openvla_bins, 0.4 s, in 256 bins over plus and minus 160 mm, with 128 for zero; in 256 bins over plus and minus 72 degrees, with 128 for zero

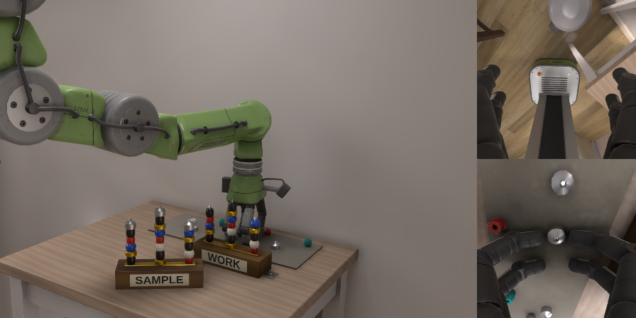R 14 174 1119, -3 97 22, -33 20 -92, 26, tips 18 -21 130, 18 21 130, -18 21 130, -18 -21 130. L -568 5 1063, -3 97 23, 98 -1 18, 126, tips 18 74 147, 18 -74 147, -18 -74 147, -18 74 147. Base. Camera 1253, 3 -97 -23

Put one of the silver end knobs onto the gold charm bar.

128 130 129 128 128 128 27 128 130 128 128 124 128 128 124 128 128 132 128 128 128 128 128 128 128 255 128 128 128 128 128 128 128 128 128 128 128 128 128 128 128
